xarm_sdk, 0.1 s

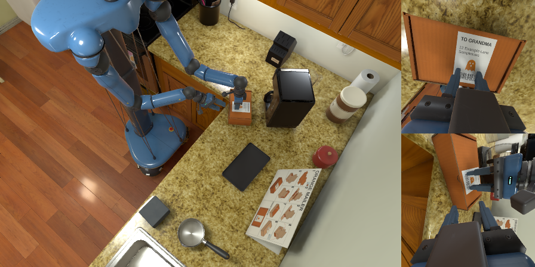R 524 185 121, 71 46 -53, 45 29 85, 50. L 589 278 85, 4 3 -100, 54 -84 0, 36. Base. Camera 916 -581 1458, -25 36 -90, 80 60 2
right.set_servo_cartesian([524.0, 184.8, 120.8, 122.1, 0.0, 122.9])
right.set_gripper_position(455)
left.set_servo_cartesian([588.8, 278.0, 85.2, -179.9, -2.8, 33.0])
left.set_gripper_position(323)
base.move(0.0, 0.0, 0.0)

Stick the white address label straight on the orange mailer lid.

right.set_servo_cartesian([523.2, 184.5, 121.2, 121.9, 0.0, 122.9])
left.set_servo_cartesian([584.6, 275.1, 76.1, -179.9, -1.8, 33.0])
base.move(0.1, -0.1, 0.0)
